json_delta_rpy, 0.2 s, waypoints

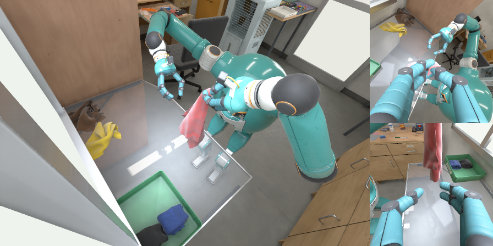R 420 -147 1077, 20 82 -53, 98 -20 7, 32, tips 0 -25 145, 12 25 146, -12 24 147. L 469 36 1238, -13 -76 -64, -83 -27 49, 0, tips 0 4 145, 12 -1 147, -12 0 146. Base. Camera 814 227 1574, -50 -38 -78, -71 69 12

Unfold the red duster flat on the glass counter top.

{"right": {"position": {"x": -0.1, "y": 3.4, "z": 1.0}, "rotation": {"roll": 0.0, "pitch": -0.1, "yaw": 0.1}, "thumb": {"thumb_x": 0.0, "thumb_y": 0.6, "thumb_z": -0.4}, "index": {"index_x": 0.0, "index_y": 0.0, "index_z": 0.1}, "middle": {"middle_x": 0.0, "middle_y": -0.1, "middle_z": 0.1}}, "left": {"position": {"x": -1.3, "y": -1.5, "z": 0.0}, "rotation": {"roll": -0.7, "pitch": -5.5, "yaw": -5.6}, "thumb": {"thumb_x": 0.0, "thumb_y": -23.3, "thumb_z": -14.6}, "index": {"index_x": 0.0, "index_y": 19.3, "index_z": -11.1}, "middle": {"middle_x": 0.0, "middle_y": 17.4, "middle_z": -10.1}}, "base": {"forward": 0.0, "left": 0.1, "turn_left": 0.0}}
